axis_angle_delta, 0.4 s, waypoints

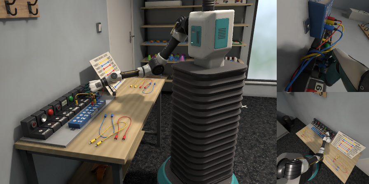R 623 -493 791, 67 -62 -41, 71 69 12, 2, tips 17 34 107, 20 56 108, 6 46 63, -10 44 55, -22 42 51. Base. Camera 899 977 1307, -40 -85 -34, -90 43 -3

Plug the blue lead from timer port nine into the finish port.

position: 0.0 0.0 -0.4; rotation: 0.83 0.55 -0.03 0.3; gripper: 0.0; thumb: 0.2 1.2 -0.6; index: 0.1 -1.1 -0.7; middle: 0.0 0.0 0.0; ring: 0.0 -0.1 0.0; little: 0.0 0.0 0.0
base: 0.0 0.0 0.0
